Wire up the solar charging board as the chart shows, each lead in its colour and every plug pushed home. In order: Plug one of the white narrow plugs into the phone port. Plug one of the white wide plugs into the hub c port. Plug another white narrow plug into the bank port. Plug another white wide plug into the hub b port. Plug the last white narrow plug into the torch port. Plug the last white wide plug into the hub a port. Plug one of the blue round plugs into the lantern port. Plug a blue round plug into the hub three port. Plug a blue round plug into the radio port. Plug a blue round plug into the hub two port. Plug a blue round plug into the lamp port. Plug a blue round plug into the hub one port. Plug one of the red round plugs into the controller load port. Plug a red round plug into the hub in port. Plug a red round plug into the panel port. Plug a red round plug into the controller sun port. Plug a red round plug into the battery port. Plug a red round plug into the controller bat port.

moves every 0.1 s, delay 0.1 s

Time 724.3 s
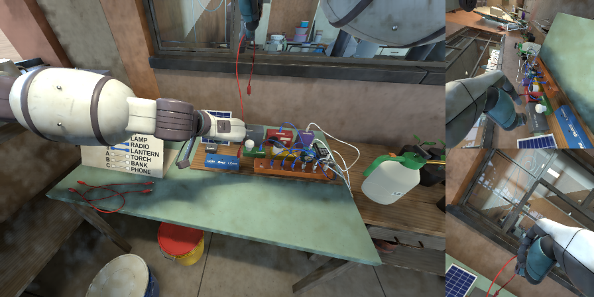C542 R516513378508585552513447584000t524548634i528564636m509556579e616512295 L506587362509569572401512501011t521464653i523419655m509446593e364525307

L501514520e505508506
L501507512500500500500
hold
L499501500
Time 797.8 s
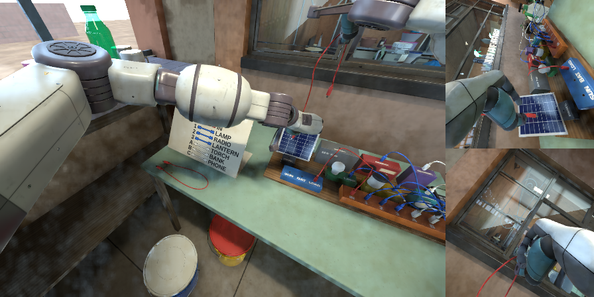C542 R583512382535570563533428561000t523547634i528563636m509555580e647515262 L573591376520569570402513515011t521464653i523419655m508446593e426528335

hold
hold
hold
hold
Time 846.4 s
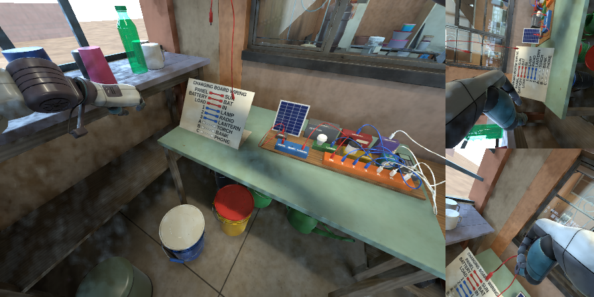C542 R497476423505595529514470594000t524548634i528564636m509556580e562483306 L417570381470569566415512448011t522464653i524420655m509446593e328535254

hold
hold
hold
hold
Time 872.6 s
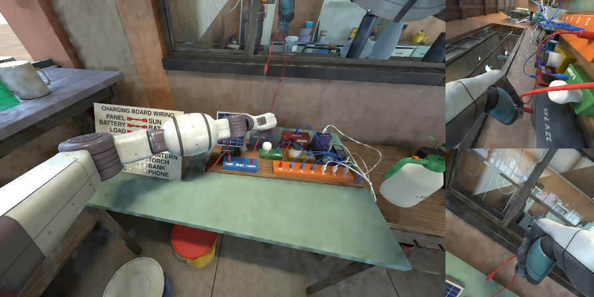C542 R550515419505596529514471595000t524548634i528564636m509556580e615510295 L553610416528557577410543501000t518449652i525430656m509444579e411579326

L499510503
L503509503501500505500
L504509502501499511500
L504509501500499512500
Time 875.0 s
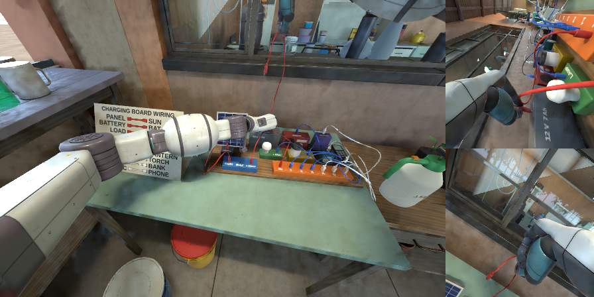C542 R550515419505596529514471595000t524548634i528564636m509556580e615510295 L553611416527556578409542502000t516447651i524428656m509444579e411580326

hold
L499512503
hold
L499512502499499500500
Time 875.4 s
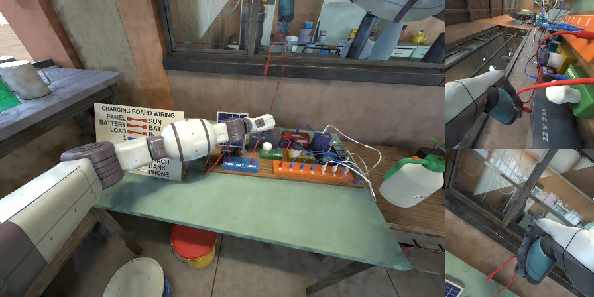C542 R550515419505596529514471595000t524548634i528564636m509556580e615510295 L552611417530555578411546502000t516447650i524428656m509444579e411583325

L497512502499499496500
L496513502499500493500
L496513503
L498512504499500501500
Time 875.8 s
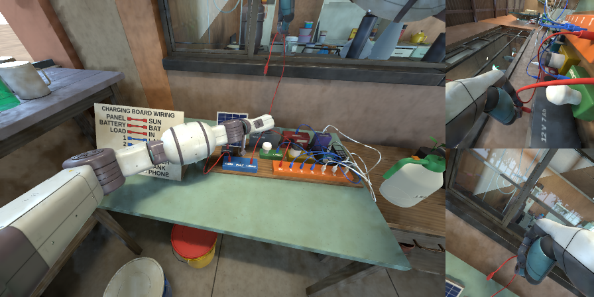C542 R550515419505596529514471595000t524548634i528564636m509556580e615510295 L552611416533553578414551502000t516447650i524428656m509444579e410588323

L502511504499499509500
L503511503499499514500
L502512502499499513500
L500512501499500509500
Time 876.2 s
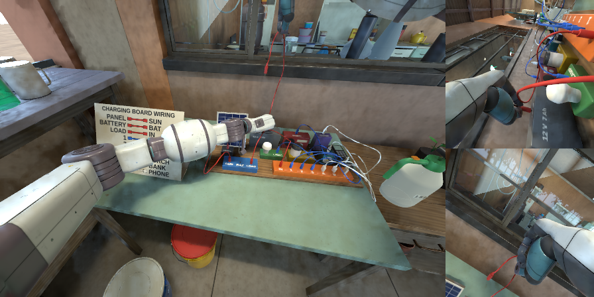C542 R550515419505596529514471595000t524548634i528564636m509556580e616510295 L552611417529555578410544502000t516446650i524428656m509444579e411582326

L498512501498500500500
L496513502498500494500
L495513503498500494500
hold
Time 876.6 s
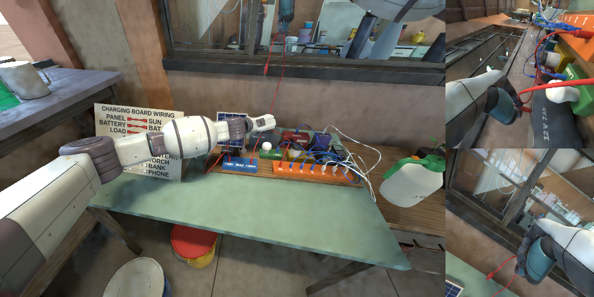C542 R550515419505596529514471595000t524548634i528564636m509556580e615510295 L552611417529556578410543502000t516446650i524428656m509444579e411580326

hold
L499512502499499501500
hold
hold
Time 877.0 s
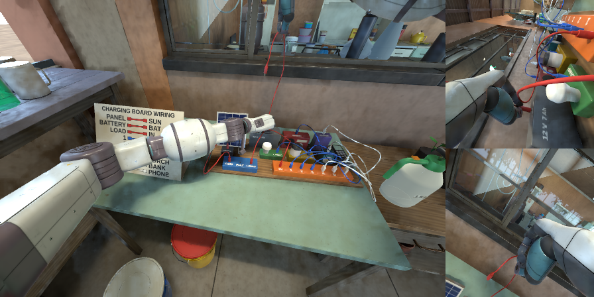C542 R550515419505596529514471595000t524548634i528564636m509556580e615510295 L552611417530555578411546502000t516446650i524427656m509444579e410583325

L498513502499500497500
L496513502499500493500
L496513503
L498512505499499501500
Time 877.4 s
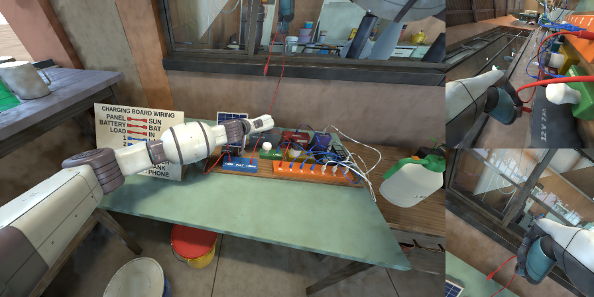C542 R550515419505596529514471595000t524548634i528564636m509556580e615510295 L552611417533553578414551502000t516446650i524427656m509444579e410588323

L502511504499499509500
L503511503499500514500
L502512502499500513500
L500512501499499508500
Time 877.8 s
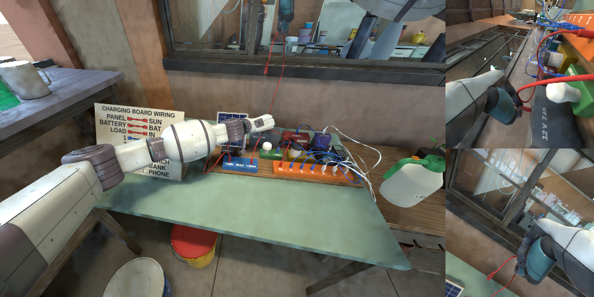C542 R550515419505596529514471595000t524548634i528564636m509556580e616510295 L552611417529555578410544503000t516446650i524427656m509444579e411582326

L498513500498499500500
L496513502498500494500
L496513502498500494500
hold
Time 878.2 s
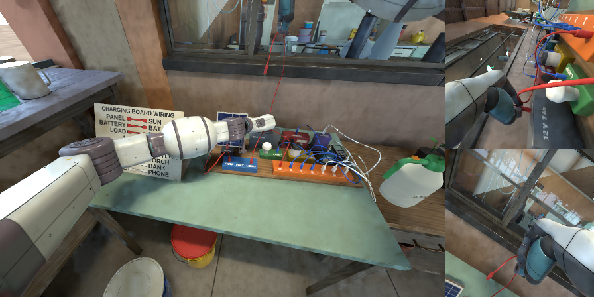C542 R550515419505596529514471595000t524548634i528564636m509556580e615510295 L552611417529555578410544502000t516446650i524427656m509444579e410581326

hold
hold
hold
L497513502499500497500
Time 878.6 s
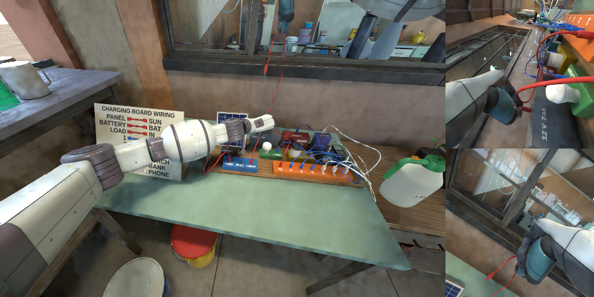C542 R550515419505596529514471595000t524548634i528564636m509556580e615510295 L552611417530555578411546502000t516446650i524427656m509444579e410584325

L495513502499500494500
L496513503499500497500
L498512504499499503500
L501511504499499511500
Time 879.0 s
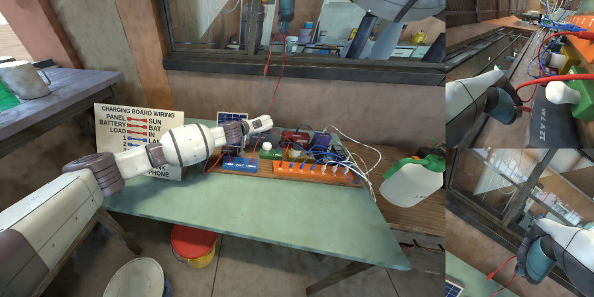C542 R550515419505596529514471595000t524548634i528564636m509556580e616510295 L551612417534553578414552502000t516445650i524426656m509444579e410589322

L502511503499499515500
L501512502499500514500e504455518
L500513500499500509500e503472510
L497513501498500500500
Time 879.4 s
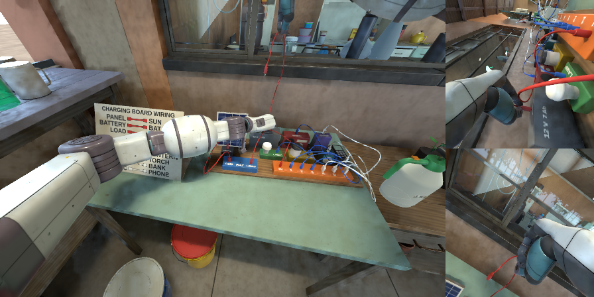C542 R550515419505596529514471595000t524548634i528564636m509556580e615510295 L552611417526556579408539503000t517446650i524426656m509444579e411576328

L496514502498500494500
L495514502498500494500
hold
hold
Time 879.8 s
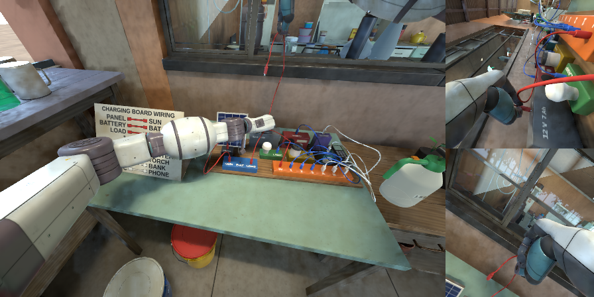C542 R550516419505596529514471595000t524548634i528564636m509556580e616510295 L552611417529555578410544503000t517446650i524426656m509444579e410581326

hold
hold
L498508502
L498505502
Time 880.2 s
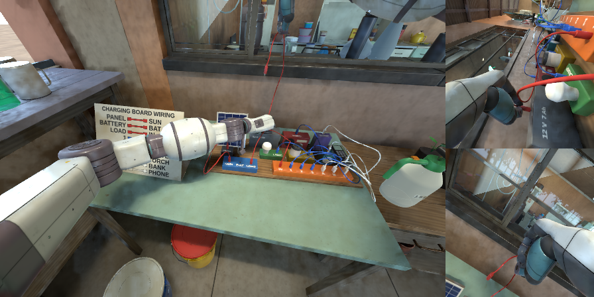C542 R550515419505596529514471595000t524548634i528564636m509556580e615510295 L551612417530555578410544503000t517446650i524426656m509444579e410581326

L498504502
hold
L498506501499499501500
hold
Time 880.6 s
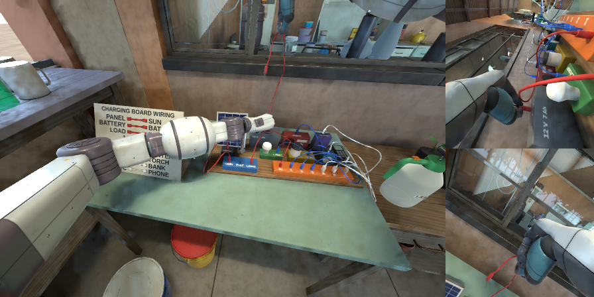C542 R550516419505596529514471595000t524548634i528564636m509556580e615510295 L551611416529556578410544502000t518446651i524427656m509444579e409579326

hold
L498507500502500497500
L497508498506500494500
L495510496508500490500e501563471
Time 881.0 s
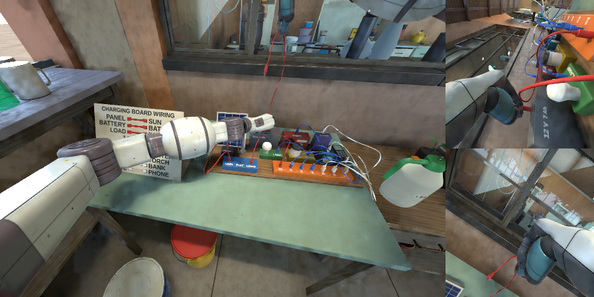C542 R550516419505596529514471595000t524548634i528564636m509556580e615510295 L551611417529555578411545502000t518447651i524428656m509444579e409582325

L494511496509499489500e506568465
L495511499507499494500e507548473
L498511502504499501500e505518490
L501509503502499508500e499484510
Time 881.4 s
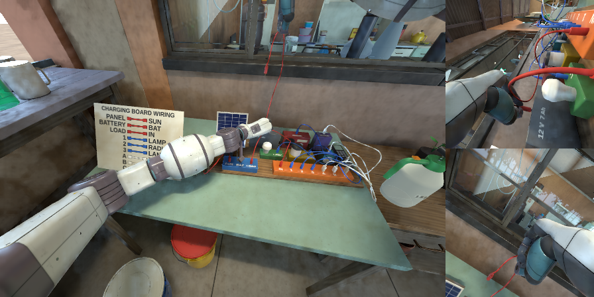C542 R550515419505596529514471595000t524548634i528564636m509556580e615510295 L550612415536542583417556508000t518447651i524427656m509444579e411603314

L503510502501499513500e495462521
L502510503500499513500e495461520
L501511502499500509500
L499512501498500501500
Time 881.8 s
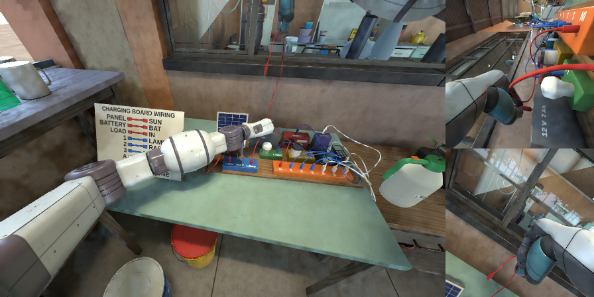C542 R550515419505596529514471595000t524548634i528564636m509556580e615510295 L551611415530543585411545509000t518447651i524427656m509444579e410593320

L496512503498500494500
L496512504498499494500
hold
hold
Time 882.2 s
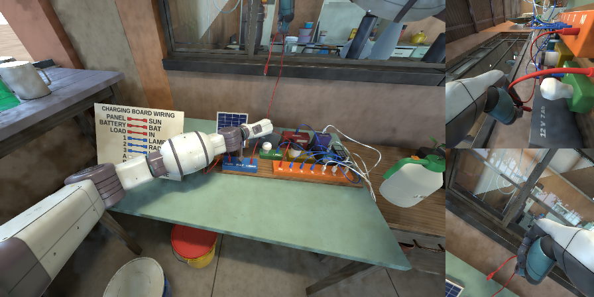C542 R550515419505596529514471595000t524548634i528564636m509556580e616510295 L550612415532542585413549509000t518447651i524427656m509444579e409598318

L500511505499500501500
hold
hold
hold
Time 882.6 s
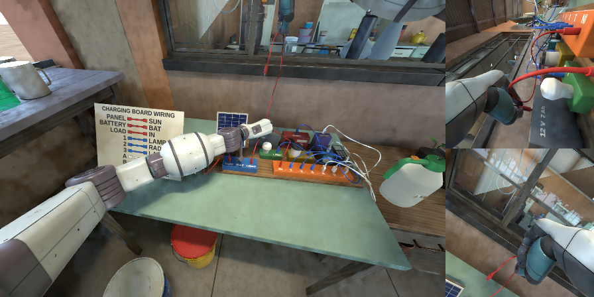C542 R550515419505596529514471595000t524548634i528564636m509556580e615510295 L550612415533542585414550509000t518447651i524427656m509444579e410598317

L499512504499499497500
L498513505498499494500
L499514506498499497500
L500512508499499503500
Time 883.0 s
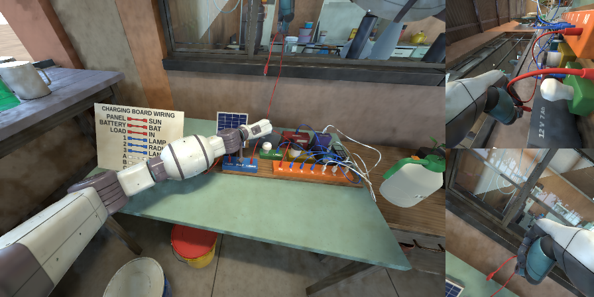C542 R550515419505596529514471595000t524548634i528564636m509556580e615510295 L550612415535541584416554508000t518447651i524427656m509444579e410603314

L503512507500499510500
L504512506500500515500
L502513505500499514500
L500513504499499509500
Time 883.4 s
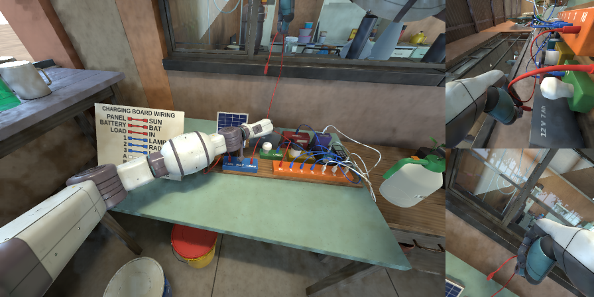C542 R550515419505596529514471595000t524548634i528564636m509556580e616510295 L551611415531542585412546509000t518447651i524427656m509444579e410595319

L498514503498500500500
L496514505497500494500
L496515506
L498514506499499498500
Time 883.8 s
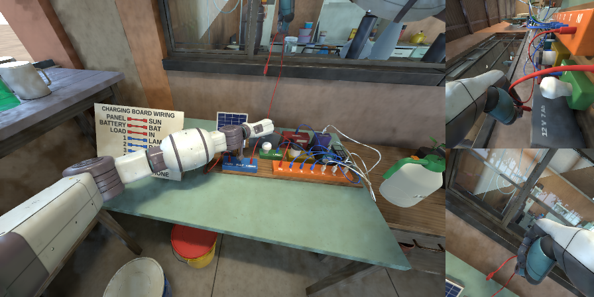C542 R550515419505596529514471595000t524548634i528564636m509556580e616510295 L551612415531543585412546509000t518447651i524427656m509444579e409595319

hold
hold
hold
L499514505498499498500
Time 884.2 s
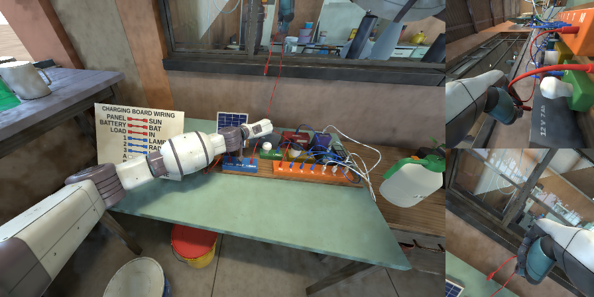C542 R550515419505596529514471595000t524548634i528564636m509556580e615510295 L550612415532542585413548509000t518447651i524427656m509444579e410597318

L498515505498499495500
L498514507498500497500
L500514508499500503500
L502512508500499510500
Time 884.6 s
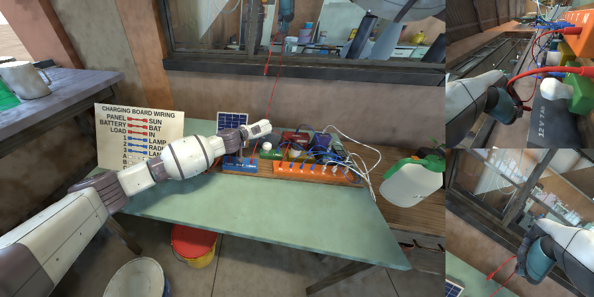C542 R550515419505596529514471595000t524548634i528564636m509556580e616510295 L550612415534541585415553509000t518447651i524427656m509444579e410602315

L504513506500499515500
L503513505500499514500
L501513503499499509500e499469515
L499513502498500500500e500498501
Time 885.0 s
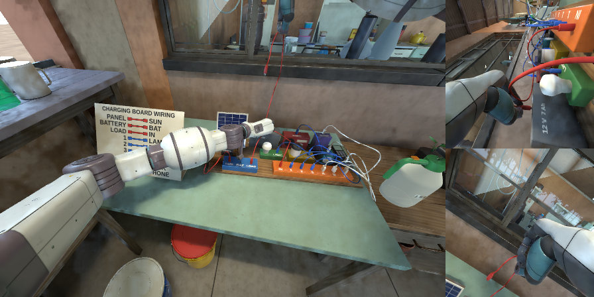C542 R550515419505596529514471595000t524548634i528564636m509556580e615510295 L551612416528543586409540509000t517447651i524428656m509444579e410589322

L497505502498500493500e500520490
L497504500498500494500e501523488
L498503499e501512494
L500503499e500504498
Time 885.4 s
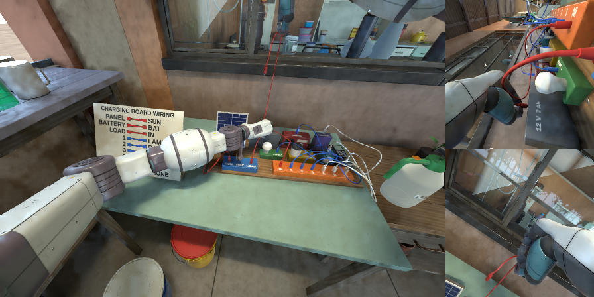C542 R550516419505596529514471595000t524548634i528564636m509556580e615510295 L550614416529544585411544508000t518446650i525433655m509444579e410593320

Le499502499
hold
hold
hold
